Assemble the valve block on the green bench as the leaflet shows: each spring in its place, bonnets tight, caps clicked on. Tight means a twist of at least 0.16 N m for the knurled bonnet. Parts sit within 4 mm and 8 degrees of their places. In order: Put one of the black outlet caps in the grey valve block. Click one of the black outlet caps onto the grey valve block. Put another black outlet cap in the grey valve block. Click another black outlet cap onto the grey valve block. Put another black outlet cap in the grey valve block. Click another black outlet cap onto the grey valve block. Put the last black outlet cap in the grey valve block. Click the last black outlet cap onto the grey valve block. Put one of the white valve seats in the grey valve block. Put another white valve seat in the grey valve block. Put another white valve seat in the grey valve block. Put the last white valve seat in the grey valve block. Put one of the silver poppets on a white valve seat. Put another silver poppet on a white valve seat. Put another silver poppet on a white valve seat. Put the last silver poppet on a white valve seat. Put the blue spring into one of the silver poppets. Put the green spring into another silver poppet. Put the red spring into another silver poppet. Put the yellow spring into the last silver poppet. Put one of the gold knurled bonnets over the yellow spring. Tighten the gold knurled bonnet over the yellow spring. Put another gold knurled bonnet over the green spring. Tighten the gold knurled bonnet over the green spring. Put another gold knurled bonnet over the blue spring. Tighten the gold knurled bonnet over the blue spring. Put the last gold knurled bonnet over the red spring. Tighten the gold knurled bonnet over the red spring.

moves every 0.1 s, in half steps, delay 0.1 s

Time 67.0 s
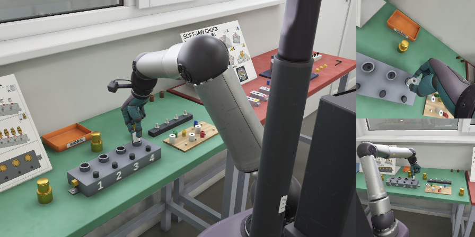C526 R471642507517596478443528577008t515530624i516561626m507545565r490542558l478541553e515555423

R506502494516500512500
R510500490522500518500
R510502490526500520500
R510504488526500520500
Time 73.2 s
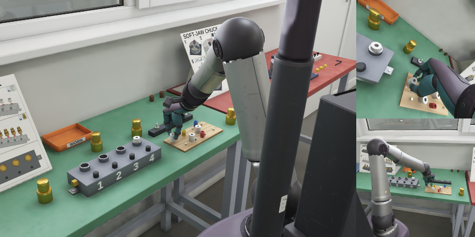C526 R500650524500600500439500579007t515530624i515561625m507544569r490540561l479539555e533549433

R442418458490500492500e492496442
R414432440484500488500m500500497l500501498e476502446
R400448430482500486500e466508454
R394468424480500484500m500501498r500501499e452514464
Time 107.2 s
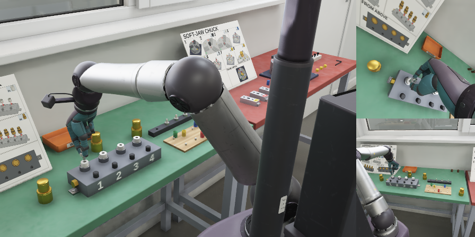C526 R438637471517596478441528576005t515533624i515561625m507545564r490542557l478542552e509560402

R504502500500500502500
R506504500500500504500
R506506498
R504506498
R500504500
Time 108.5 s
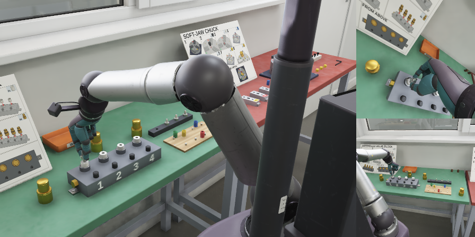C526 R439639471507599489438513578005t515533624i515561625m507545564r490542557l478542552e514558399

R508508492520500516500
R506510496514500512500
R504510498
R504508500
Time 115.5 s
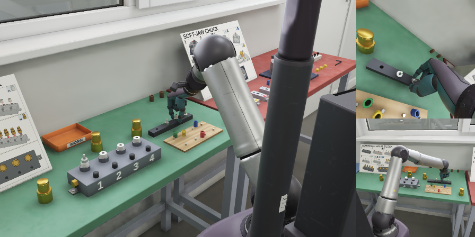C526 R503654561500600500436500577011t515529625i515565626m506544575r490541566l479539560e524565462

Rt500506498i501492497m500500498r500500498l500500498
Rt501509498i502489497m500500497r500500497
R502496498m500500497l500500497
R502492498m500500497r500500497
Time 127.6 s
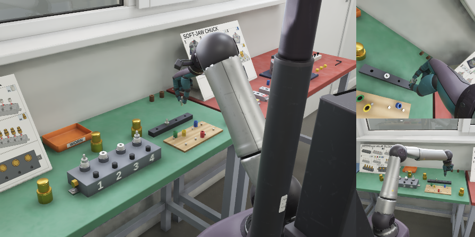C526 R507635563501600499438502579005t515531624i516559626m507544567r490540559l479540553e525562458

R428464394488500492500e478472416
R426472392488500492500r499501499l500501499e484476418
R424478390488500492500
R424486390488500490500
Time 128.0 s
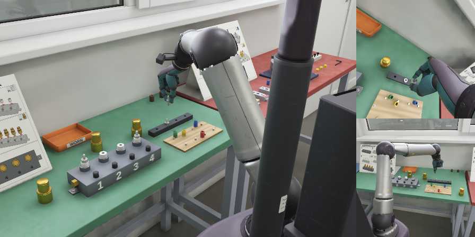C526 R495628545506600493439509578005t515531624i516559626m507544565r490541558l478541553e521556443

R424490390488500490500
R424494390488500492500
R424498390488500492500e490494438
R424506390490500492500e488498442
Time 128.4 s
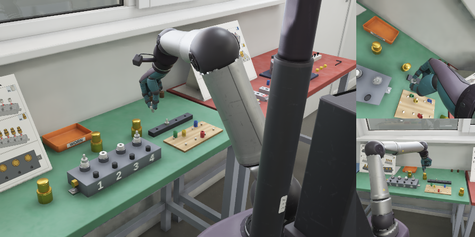C526 R481626525511598486440518578005t515531624i516559626m507544565r490541558l478542552e521553430

R424512392490498492500e486500444
R426522392492500494500
R432530398492500496500
R446542418494500496500
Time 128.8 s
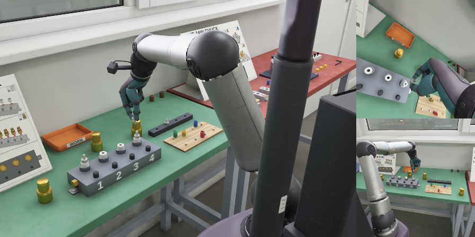C526 R468628507515597481440525576005t515531624i516559626m507544565r490541558l478542552e519553420

R464546442
R482538470
R494524486
R500510496
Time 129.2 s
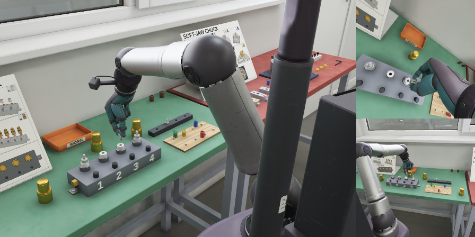C526 R460636495517596478441528576005t515531624i516559626m507544565r490541558l478542552e517554416

hold
hold
R502500500
hold
hold
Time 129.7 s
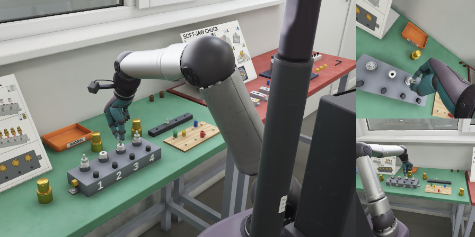C526 R460637494517596478441528576005t515531624i516559626m507544565r490541558l478542552e516554416

hold
R502502502
R504504504498500502500
R502506504
R502506502
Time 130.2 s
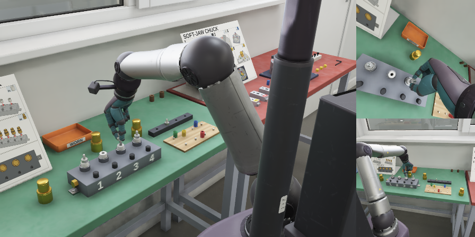C526 R460638495517596478441528576005t515531624i516559626m507544565r490541558l478542552e516554416

hold
R502502502
R500502502
hold
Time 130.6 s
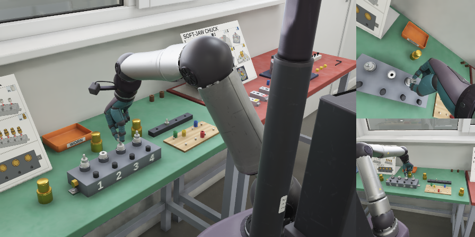C526 R460639495517596477441528575005t515531624i516559626m507544565r490541558l478542552e516554417

R504500498508500506500
R508498494518500514500
R512498490526500520500
R510498488528500522500
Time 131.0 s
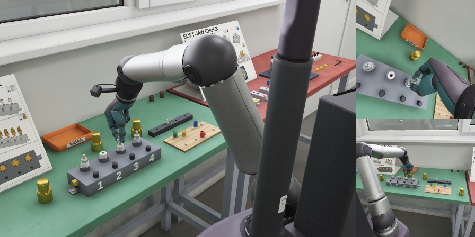C526 R460639495512598483440521577005t515531624i516559626m507544565r490541558l478542552e517553416

R508504490524500520500
R508508492520500516500
R506510494514500510500
R504510496
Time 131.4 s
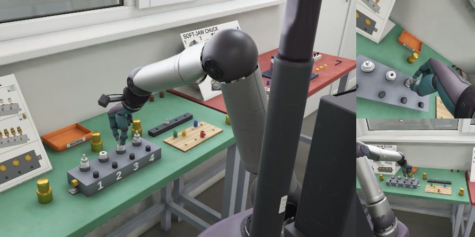C526 R461640494501600496438504579005t515531624i516559626m507544565r490541558l478542552e526550412

R504508498
hold
hold
hold
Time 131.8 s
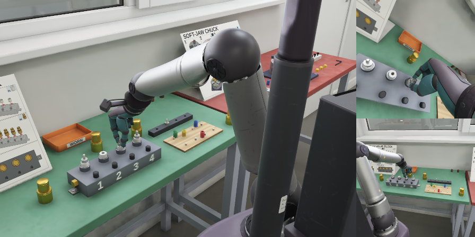C526 R461642494500600499438501579005t515531624i516559626m507544565r490541558l478542552e526549411

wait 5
Rt501504499i501496499
Rt500499500i500499500
Rt500498500i500502500
Rt500496500i499504500
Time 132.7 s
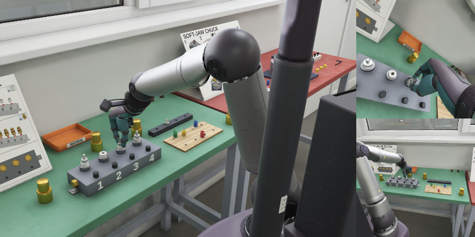C526 R461642494500600499438501579007t515530624i516560626m507544565r490541558l478542552e526549411

Rt500493500i499510500m500500502r500500502l500500502
Rt500495500r500498503l500498504
Rt500499500i500504500m500499507r501497504l500499503
Rt500501500i500500499r500498503l501498503
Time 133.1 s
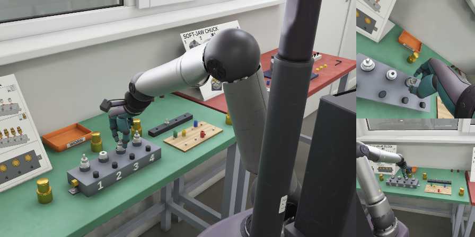C526 R461642494500600499438501579017t515524624i515569626m507544567r490540560l478540555e526549411

R502488500m500500505r500500502l501499503
R502470500r500500502e506498490
R508454510m499500502l500500502e514496492
R520446528r500500502e516494504
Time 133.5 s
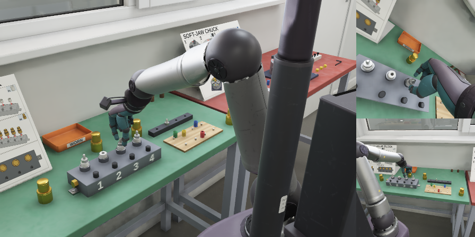C526 R461639494500600499438501579016t515525624i515569625m507543573r490539564l479539558e527549411

R536454556r500501501e514494524
R554466586500498500500r500501501e506496544
R564478606r500501501e496502560
R570488616500496500500e490506568
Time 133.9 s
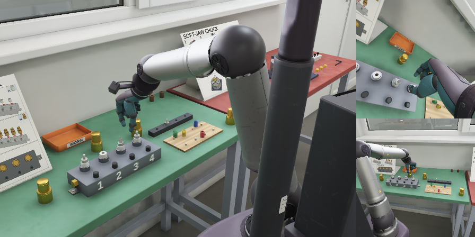C526 R467632504500600499438501578016t515525624i515569625m506543574r490540565l478539559e529548413

R574496618502496500500e484510574
R574504618502494500500e482514580
R574510618e480520586
R574516618502496502500e482526592
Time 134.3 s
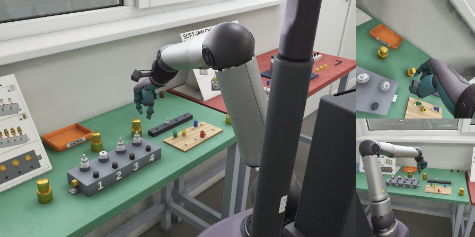C526 R479632525501600499436501576016t515525624i515569625m506543574r490540566l478539559e527550426

R572526614502496502500
R570536610502496502500
R560550594
R544558570
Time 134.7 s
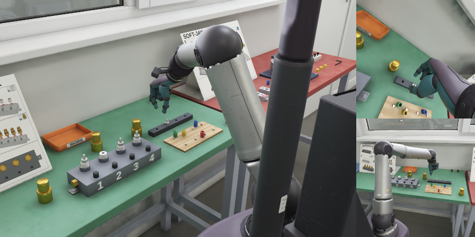C526 R490636544500600500434501575016t515525624i515569625m506543574r490540566l478539559e524555442

R526554540
R512536516
R506518504
hold
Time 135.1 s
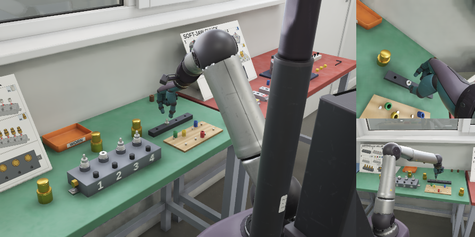C526 R495645552500600500434500575016t515525624i515569625m506543574r490540566l478539559e523559452

R502502500
hold
hold
hold
R502508498
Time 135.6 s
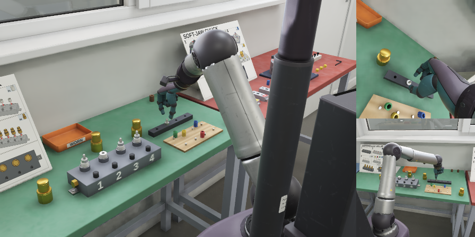C526 R495646552500600500434500575016t515525624i515569625m506543574r490540566l478539559e523559453

R502518498
R502532498
R502536500
R502534500e490512514
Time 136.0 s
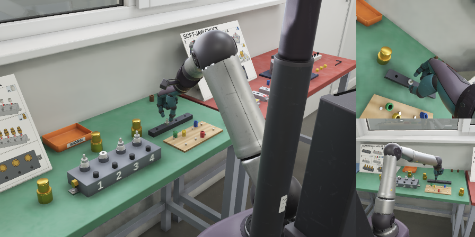C526 R495649552500600500434500575016t515525624i515569625m506543574r490540566l478539559e523560453

R502528498
hold
R502506498
hold
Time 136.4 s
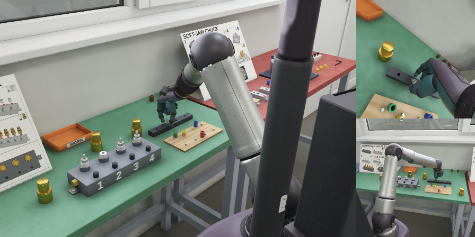C526 R495654552500600500434500575016t515525624i515569625m506543574r490540566l478539559e522561455

hold
Rt500505500i500496500
hold
Rt500505500i500496500
Rt500505500i500496500
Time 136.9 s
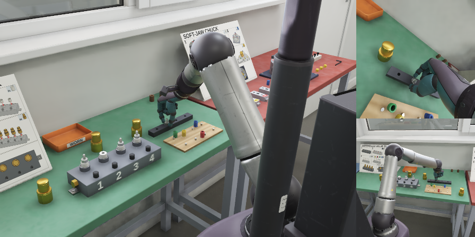C526 R495654552500600500434500575010t515529625i515566625m506543574r490540566l478539559e522561455

Rt500505500i500496500
Rt500505500i500495500
Rt500506500i501495500
Rt500503499i500497499
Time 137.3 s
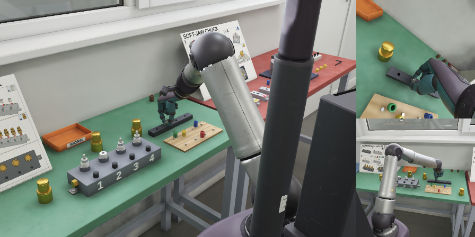C526 R495654552500600500434500575005t515533625i515563626m506543574r490540566l478539559e522561455

Rt501508497i501493497m500501498r500501498l501500499
Rm501500497r500500497l501500497
R502498500t501509497i501492498r500500497
R502492500m500500497r500500497l500500497
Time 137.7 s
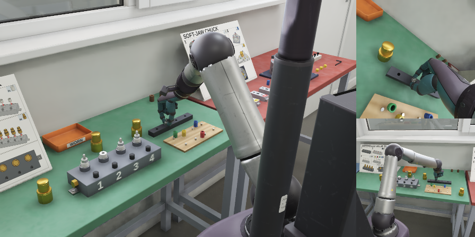C526 R495654552500600500434500575004t515534624i515562625m506544571r490540563l479539557e522561455

R502482500m500500497r500500497
R502472500m500500497r500500497l500501498
R500456498
R498438496t500508498m500500497r500501498l500501498
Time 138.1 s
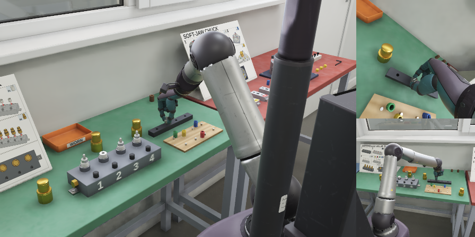C526 R495651552500600500434500575004t515534624i515562625m507544568r490540560l479540554e522561455

R488422480498498498500
R472412456496498496500
R454416428494500494500t501508498m500501498r499501499l500501499
R440426408492500494500e492474416
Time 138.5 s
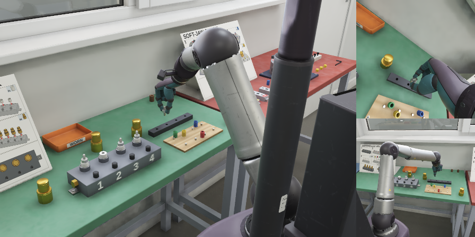C526 R492638547501600499433502574004t515534624i515562625m507544565r490541558l478541553e523558449

R432444396490500492500
R426458392490500490500
R424470388488500490500
R424478388488500490500
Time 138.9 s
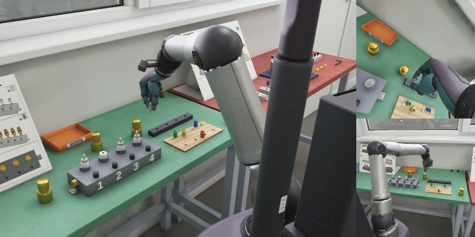C526 R480629530506600494434509574004t515534624i515562625m507545564r490542558l478541552e522553434

R424486386488500490500
R424492386488500488500e486500442
R424498384488500488500e482504446
R424504386488500490500e480506450
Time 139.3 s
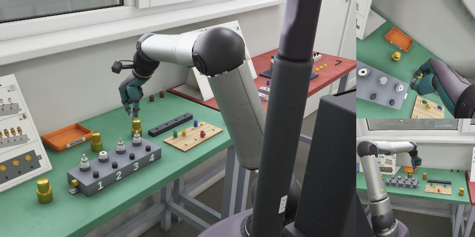C526 R467626510512598487435518573004t515534624i515562625m507545564r490542558l478541552e522552423

R424514386488500492500
R426524388490500492500
R436538402
R454548426496498496500
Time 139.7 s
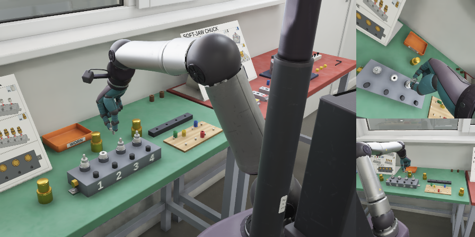C526 R454629491517597481436526572004t515534624i515562625m507545564r490542558l478541552e519553415

R474546454
R488532478498500500500
R496516492
R502508498
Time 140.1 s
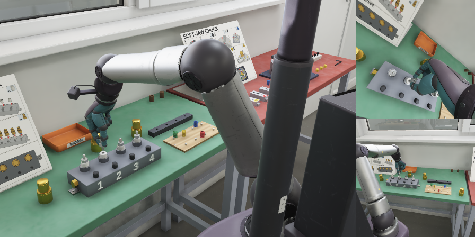C526 R449636483519596480436528572004t515534624i515562625m507545564r490542558l478541552e516554412

hold
hold
R502498500
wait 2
R504500500498500500500
R504504500
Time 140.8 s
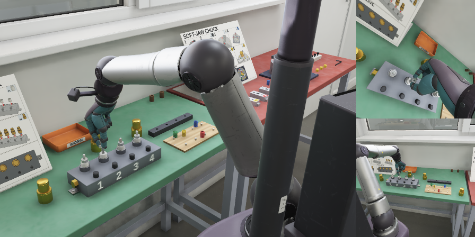C526 R449637483519596479436528572004t515534624i515562625m507545564r490542558l478541552e516554412

R504506500
R502506498
R502504500
R500502502
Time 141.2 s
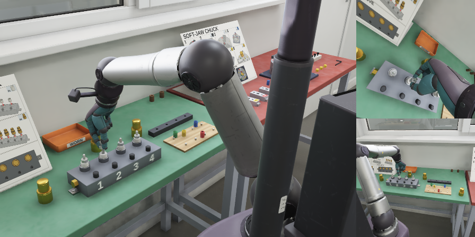C526 R449638483519596479436529571004t515534624i515562625m507545564r490542558l478541552e515555412

hold
R500500502500500502500
R504500496508500508500
R508500492518500516500
